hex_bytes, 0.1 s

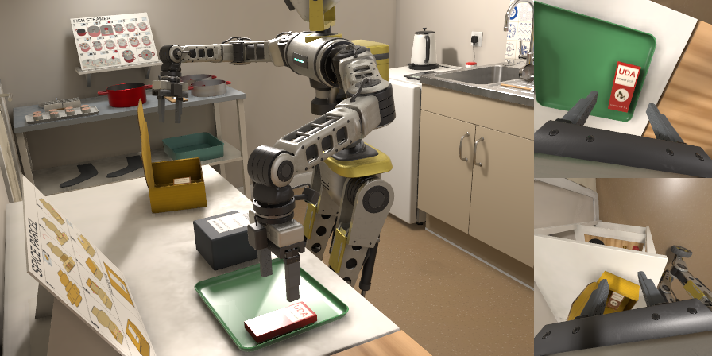R -344 411 1739, -10 96 -26, 71 25 66, 51. L -11 491 825, 0 100 0, 46 0 -89, 86. Base. Camera 1434, -2 34 94, 100 6 0

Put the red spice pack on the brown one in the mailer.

80080080080080080089480180289A81A7F47FE443800800800
